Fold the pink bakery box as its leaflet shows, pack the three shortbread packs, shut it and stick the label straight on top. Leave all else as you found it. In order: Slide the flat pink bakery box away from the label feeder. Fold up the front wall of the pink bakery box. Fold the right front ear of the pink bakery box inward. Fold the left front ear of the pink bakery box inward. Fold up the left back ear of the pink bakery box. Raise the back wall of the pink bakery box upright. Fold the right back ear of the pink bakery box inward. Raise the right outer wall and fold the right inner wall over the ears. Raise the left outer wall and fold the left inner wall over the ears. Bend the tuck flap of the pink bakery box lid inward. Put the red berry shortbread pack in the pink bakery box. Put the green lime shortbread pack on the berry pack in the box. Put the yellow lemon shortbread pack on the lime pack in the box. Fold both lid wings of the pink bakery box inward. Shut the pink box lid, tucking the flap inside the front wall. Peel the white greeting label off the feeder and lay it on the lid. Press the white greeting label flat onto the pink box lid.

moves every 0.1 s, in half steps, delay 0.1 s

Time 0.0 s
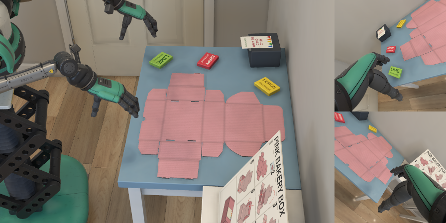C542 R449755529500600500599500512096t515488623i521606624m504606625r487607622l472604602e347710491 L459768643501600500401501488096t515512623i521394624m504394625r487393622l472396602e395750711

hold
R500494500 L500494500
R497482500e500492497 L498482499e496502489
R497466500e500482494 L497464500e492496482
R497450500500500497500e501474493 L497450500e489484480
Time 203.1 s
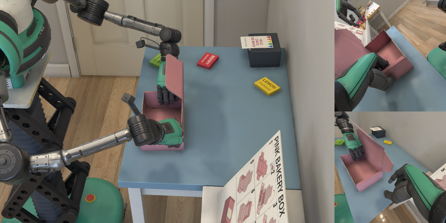C542 R483771516479590538587499549012t515528624i515566625m507543574r490540566l479539560e394738466 L482800591498600495511505599003t517464622i522446626m504446625r488446621l472444608e423753664

B532517500
B537520500
B539521501
B539521501
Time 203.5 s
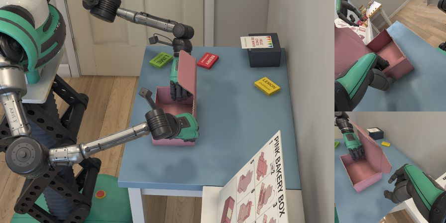C542 R497771523479590538587500549012t515528624i515566625m507543574r490540566l479539560e408738473 L497800597497600494511506599003t517464622i522446626m504446625r488445621l472444608e437753670

B536519500
B531517500
B525514500
B518510500
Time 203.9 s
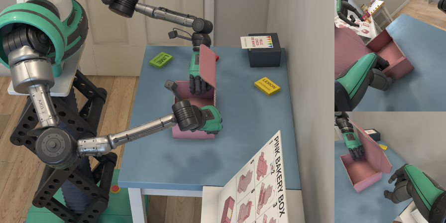C542 R512771529479590538587500550012t515528624i515566625m507543574r490540566l479539560e422738479 L512800603497600494511506599003t517464622i522446626m504446625r488445621l472444608e451753676

hold
hold
hold
hold
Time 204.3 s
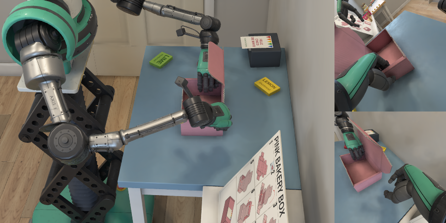C542 R516771531479590538587500550012t515528624i515566625m507543574r490540566l479539560e424738480 L515800605497600494511506599003t516464622i522446626m504446625r488445621l472445608e453753677

hold
hold
hold
Lt502470486i497522489m501509495r500504498
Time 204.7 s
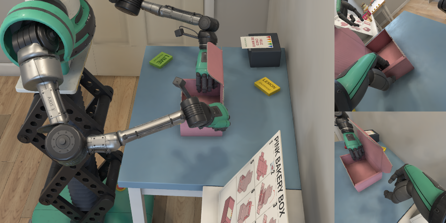C542 R515771531479590538587500549012t515528624i515566625m507543574r490540566l479539560e424738480 L515800605497600494511506599003t517464622i522446626m504446625r488446621l472445608e453753677

hold
hold
hold
L500500500t501481493i499513495m500505498r500502499
Lt500497499i500502499m500501499r500501500
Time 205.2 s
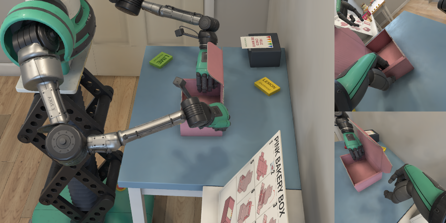C542 R515771530479590538587500549012t515528624i515566625m507543574r490540566l479539560e424738480 L515800605497600494511506599004t516464623i520445626m504446625r487446621l472445608e453753677

Lt500501500i500499500m500499500r500499500l500499500
Lt500501500i501499500m500499500r500498500l500498500
Lt500501500i500498500m500498500r500498500l500497500
Lt500502500i500498500m500497500r500497500l500497500
Lt500508500i500490499m500491500r500492500l500492501
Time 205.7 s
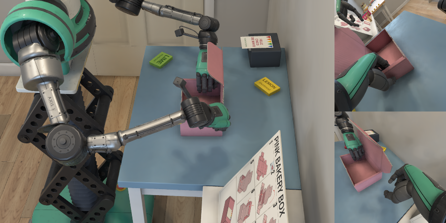C542 R515771530479590538587500549012t515528624i515566625m507543574r490540566l479539560e424738480 L515800605497600494511506599009t516467623i521443626m504443625r487444621l472442608e453753677

Lt499511501i500489499m500489500r500490500l499490501
Lt499508501r500491501l500490501
Lt499502501r500494501
hold
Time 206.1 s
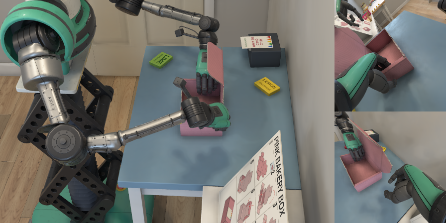C542 R515771530479590538587500549012t515528624i515566625m507543574r490540566l479539560e424738480 L515800605497600494511506599029t515476624i521432625m504432625r487433621l472431609e453753677

Ll500499500
L500498500
L500496500
L500474500
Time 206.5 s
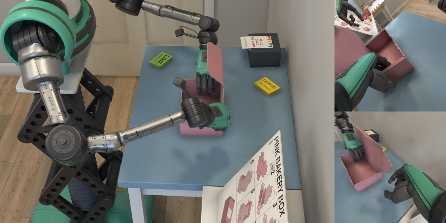C542 R515771530479590538587500549012t515528624i515566625m507543574r490540566l479539560e424738480 L515799605497600494511506599028t515475624i521431625m504432625r487431622l472430609e453753677

L501424498
L500390506500492500500
L499400520504476498500
L496430541510454498500
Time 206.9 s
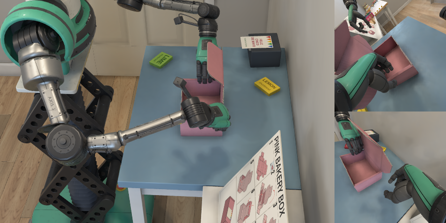C542 R515771530479590538587500549012t515528624i515566625m507543574r490540566l479539560e424738480 L515782606498600495504505600028t515475624i521431625m504432625r487431622l472430609e454749682

L496452560511432499500
L498462570509422502500
L502470565496424510500
L510474559485428521500
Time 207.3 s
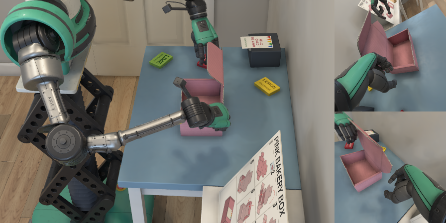C542 R515771531479590538587500550012t515528624i515566625m507543574r490540566l479539560e424738480 L514774619498600499456500590028t515475624i521431625m504432625r487431622l472430609e445746694

L517480554474432533500
L519482551467438538500
L517486544469446536500
L512492535475460529500
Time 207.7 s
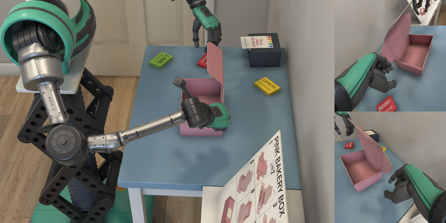C542 R515771530479590538587500549012t515528624i515566625m507543574r490540566l479539560e424738480 L517770628480594474422501562028t515475624i521431625m504432625r487431622l472430609e438745699

L506496518487478515500
hold
L498498499500500500500
hold
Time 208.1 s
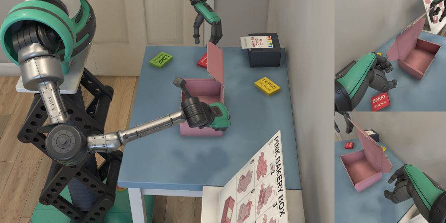C542 R515771530479590538587500549012t515528624i515566625m507543574r490540566l479539560e424738480 L517769630477591466416499555028t515475624i521431625m504432625r487431622l472430609e436745700

hold
L500500500t500502501i500496501m500502499
Lt500512502i499485503m501514489r500507497l501503499
Lt500525501i497473501m501521473r502525478l504519491
Lt500531499i495471498m502521457r502528461l506529475
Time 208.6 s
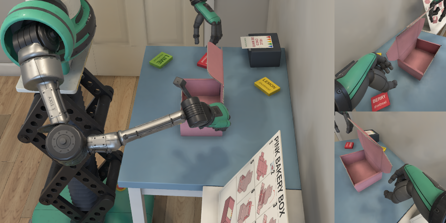C542 R515771531479590538587500549012t515528624i515566625m507543574r490540566l479539560e424738480 L517770630477591466416499555036t515482626i520421628m505441618r487436620l473432609e437745700

Lt501526497i496478496m501509464r504517455l505525459
Lt500515497m501502482r502505470l503512462
Lm500501494r500501486l501502479
Lm500501496r500501494l501501493
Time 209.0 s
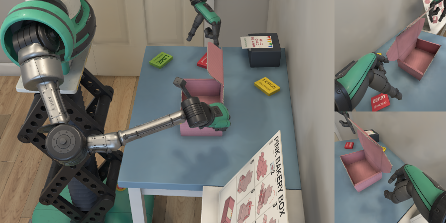C542 R515771530479590538587500549012t515528624i515566625m507543574r490540566l479539560e424738480 L517769630477591466416499555071t515512623i516395624m506456578r491460571l479462565e437745700

Lr499499496l500499497
L500502503t500498501i499507502
L506520524505502497500t500493502i499510502l500499498
L512544553511504491500t500488501
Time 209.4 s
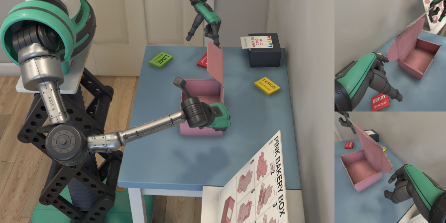C542 R515771530479590538587500549012t515528624i515566625m507543574r490540566l479539560e424738480 L517770630477591466416499555069t515512623i515398625m506457574r490460566l478461560e436745700

L519566579516506487500t500494501i500505500
L520576594519506484500t500497500i500503500
L518572589519506484500
L515562574516504487500
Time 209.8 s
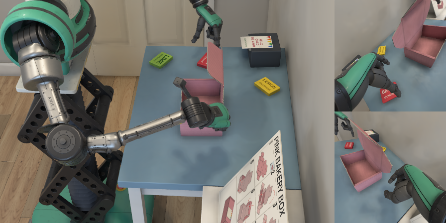C542 R515771531479590538587500549012t515528624i515566625m507543574r490540566l479539560e424738480 L521783647484596477419501558056t515503626i515406626m506457574r490460566l479461560e431744703

L510538546511502491500t500499499
L504516520t500497500
Lt500493501i500507501m500500499r500500499
Lt500499500i500500499m500499500r501500500
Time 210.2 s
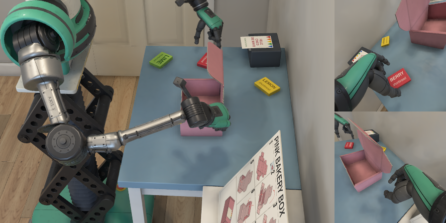C542 R515771530479590538587500549012t515528624i515566625m507543574r490540566l479539560e424738480 L523790655489598483420501559055t515501625i515407626m506457574r490460566l479461560e430744704

Lt500495500i500504500m500500499r500500499
Lt501485500i501513500m500500497r500500497l500500498
Lt500501500i500498500m500500501r499500500l501500500
L497498500m500500501r500500501l500500501
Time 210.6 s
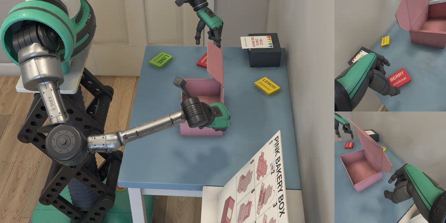C542 R515771530479590538587500549012t515528624i515566625m507543574r490540566l479539560e424738480 L523790655489598483420501559039t515491625i515417626m506456572r490460564l479461558e430744704

L494496500l500500501
Lt500504499
hold
hold
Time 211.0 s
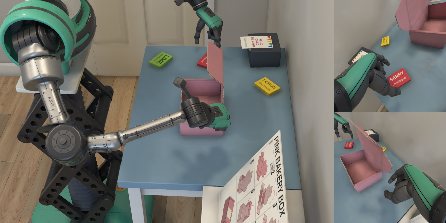C542 R515771530479590538587500549012t515528624i515566625m507543574r490540566l479539560e424738480 L522790655489598483420501559052t515499625i515407625m506456574r490460566l478461560e430743704

hold
L504540498500490503500
L505576497500480503500
L503584497499482502500
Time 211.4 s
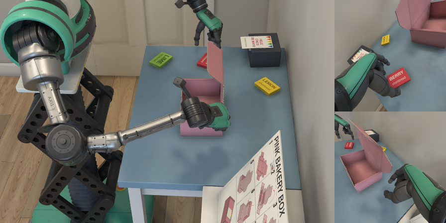C542 R515771530479590538587500549012t515528624i515566625m507543574r490540566l479539560e424738480 L523797655489598483416500554053t515500624i515407625m506456574r490460566l478461560e429746702

L500560500
L500532500
hold
hold
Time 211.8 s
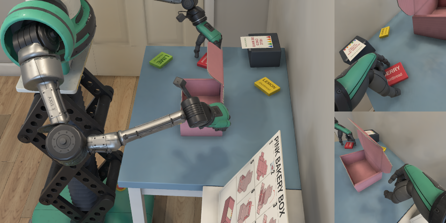C542 R515771530479590538587500549012t515528624i515566625m507543574r490540566l479539560e424738480 L523805654490598482414501551053t515500624i515407625m506456574r490460566l478461560e428749700

hold
Lt500494500i500505500
Lt500488500i500511500
Lt500487500i500511500
Lt500488500i500511500
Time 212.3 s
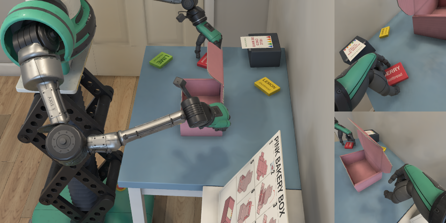C542 R515771530479590538587500549012t515528624i515566625m507543574r490540566l479539560e424738480 L523805654490598482414501551038t515490624i515417626m506456574r490460566l478461560e428749700

Lt500489500i500511500
Lt500501500i500501500
Lt500497500i501505500m500500499r500500499l500500499
Lt500492499i501509499m500500497r500500497l501500497
L498476490t501490499i501510499
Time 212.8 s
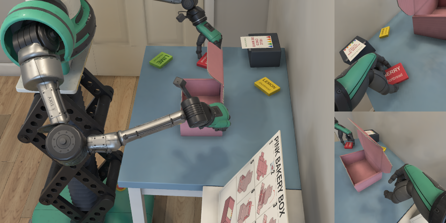C542 R515771530479590538587500549012t515528624i515566625m507543574r490540566l479539560e424738480 L523805654490598482414501551033t515487625i515420626m506456573r490460565l478461559e428749700

L495434475t501487498i501512498m500500497r500500497l501499497
L488406450500496500500i501512498m500500497r500500497l501500498
L472404426500488500500i501512498m500500497l500500498
L459420404500478503500m500500497r500500497l500500498
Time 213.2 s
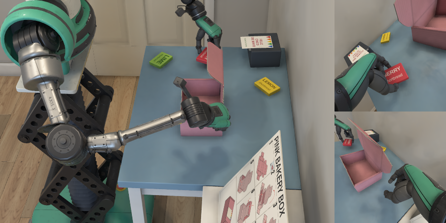C542 R515771531479590538587500549012t515528624i515566625m507543574r490540566l479539560e424738480 L522792648490598482413500549031t515485624i515422625m506456569r490460561l479460555e428746702

L452436387499472502500e501528474
L460454378499468502500m500500497r500499497l500499498e512548449
L471474375500468500500
L486488369500468500500m501500497r500499498l500499498
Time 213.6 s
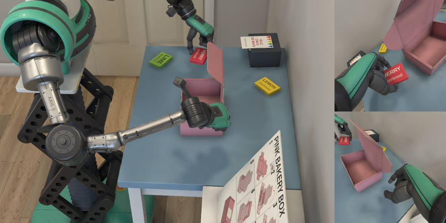C542 R515771531479590538587500550012t515528624i515566625m507543574r490540566l479539560e424738480 L513780625493598480405500531031t515485624i515422625m506456566r490459558l479460553e430754694

L495500361500468500500
L501504358500470500500
L503506365500474500500m500499499r499499499l500499499
L504522388500480500500
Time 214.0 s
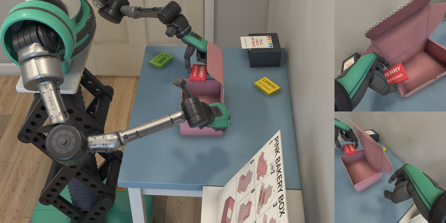C542 R515771530479590538587500550012t515528624i515566625m507543574r490540566l479539560e424738480 L513780598498598479401500510031t515485624i515422625m507456564r490459557l478459552e440764670

L505550417
L503580447
L502602470500500500500
L500596484
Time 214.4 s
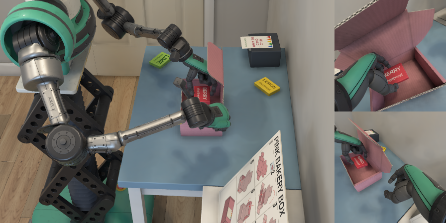C542 R515771530479590538587500549012t515528624i515566625m507543574r490540566l479539560e424738480 L514791582499598479400500503032t515485624i515422625m507455563r490458556l478458551e439766659

L501568496
L499538502
hold
L500504503
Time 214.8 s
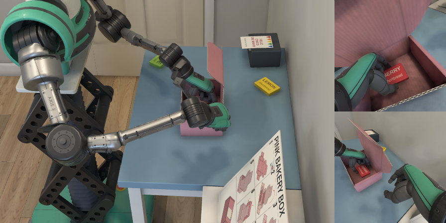C542 R515771530479590538587500549012t515528624i515566625m507543574r490540566l479539560e424738480 L514803580499598479400500503032t515485624i515422625m507455563r490458556l478458551e437767659

hold
hold
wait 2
Lt501494500i501506500
Lt499500500i500501500
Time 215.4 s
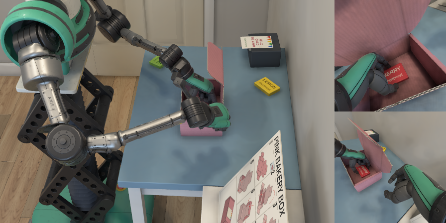C542 R515771530479590538587500549012t515528624i515566625m507543574r490540566l479539560e424738480 L515804580499598479400500503032t515485624i515422625m507455563r490458556l478458551e437767659

Lt500501500i500499500
L500498500t500501500i500499500
Lt500502500i500498500
Lt500502500i500498500
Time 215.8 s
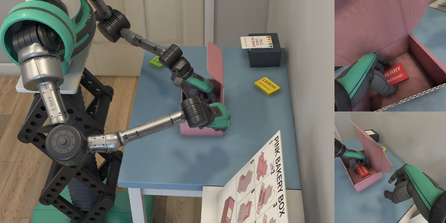C542 R515771530479590538587500549012t515528624i515566625m507543574r490540566l479539560e424738480 L515804580499598479400500503035t515488624i515420625m507455563r490458556l478458551e437767659

Lt500508500i500491500m500501504r500501504l501502502
Lt500511500i500488500m500501507l500501503
Lm500502507r501503504l501502506
Lm499500506r500501505l500501504
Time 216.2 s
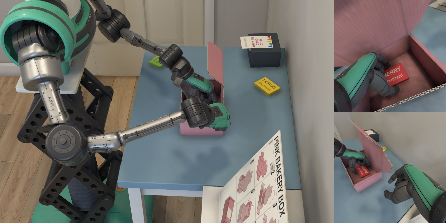C542 R515771530479590538587500549012t515528624i515566625m507543574r490540566l479539560e424738480 L515804580499598479400500503049t515497624i515409626m507457568r490459560l478459553e437767659

Lm499500504
Lm500499503r500499503l500500502
L499492502r500500502e506496505
L499478502r500500502
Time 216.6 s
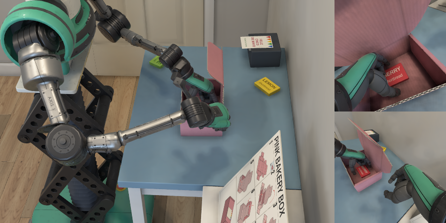C542 R515771530479590538587500549012t515528624i515566625m507543574r490540566l479539560e424738480 L515803580499598479400500503053t515500624i515407625m506457573r490460564l478460558e437767659

L499438504l501500501
L498388511
L493376523
L487412536500504500500l500501501
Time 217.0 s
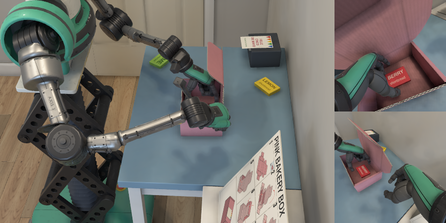C542 R515771530479590538587500549012t515528624i515566625m507543574r490540566l479539560e424738480 L514788582499598478400500503053t515500624i515407625m507456574r490460566l479460559e441766660

L475458560502512501500
L460484592502522501500e465486602
L448494619500530500500
L439496635500534500500
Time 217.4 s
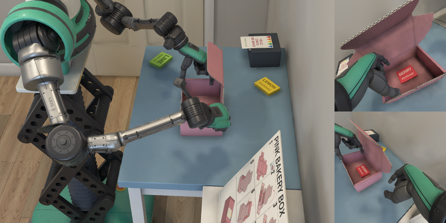C542 R515771530479590538587500550012t515528624i515566625m507543574r490540566l479539560e424738480 L508780596497598479401500513053t515500624i515407625m507456574r490460566l479461560e435763678

L438498636499534502500
L437502631499532502500
L445508619500528500500
L451516606500526500500
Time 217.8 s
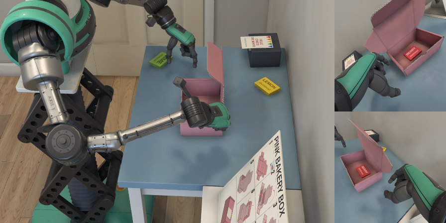C542 R515771531479590538587500549012t515528624i515566625m507543574r490540566l479539560e424738480 L495780622493598480406500535053t515500624i515407625m507456574r490460566l479461560e417745706

L457522595500522500500e433392569
L456526597500522500500e408444527
L451534606502522501500e389486494
L451536606502520501500e398494483
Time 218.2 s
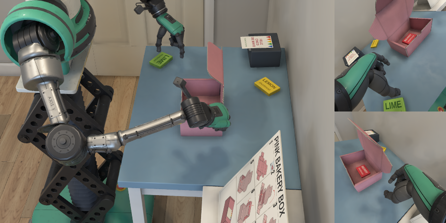C542 R515771530479590538587500549012t515528624i515566625m507543574r490540566l479539560e424738480 L486785642490598481414501550053t515500624i515407625m507456574r490460566l479461560e399731713

L457532593502518501500e424488487
L472522563502514501500
L487512531
hold
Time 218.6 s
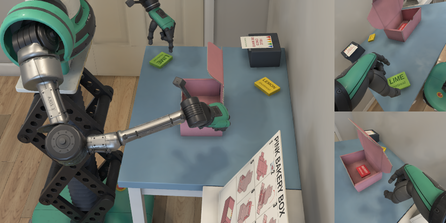C542 R515771531479590538587500549012t515528624i515566625m507543574r490540566l479539560e424738480 L478790658488598483420501560053t515500624i515407625m507456574r490460566l479461560e388729711

hold
hold
L502538501499502502500
L505574504499506502500
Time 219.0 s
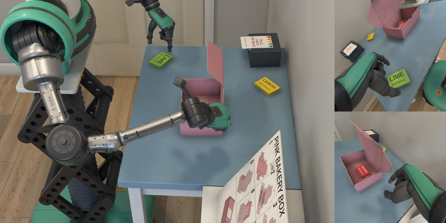C542 R515771530479590538587500550012t515528624i515566625m507543574r490540566l479539560e424738480 L478791658488598483420500560053t515500624i515407625m507456574r490460566l479461560e389730711

L503580505
L502558504
L499530502
L498510499
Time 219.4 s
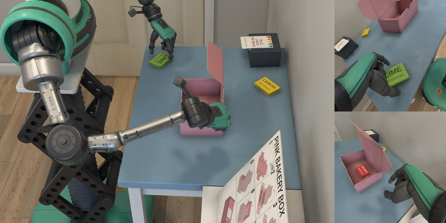C542 R515771531479590538587500549012t515528624i515566625m507543574r490540566l479539560e424738480 L479805659486598483422500562053t515500624i515407625m507456574r490460566l479461560e393732711

hold
hold
hold
Lt500494500i500505500
Lt500488500i500511500
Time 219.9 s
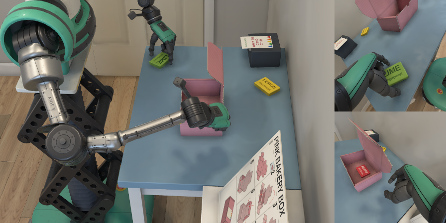C542 R515771530479590538587500549012t515528624i515566625m507543574r490540566l479539560e424738480 L478805659487598483421500562053t515500624i515407625m507456574r490460566l479461560e393732711

Lt500488500i500512500
Lt500488500i500511500
Lt500489500i500512500
Lt501500500i500501500
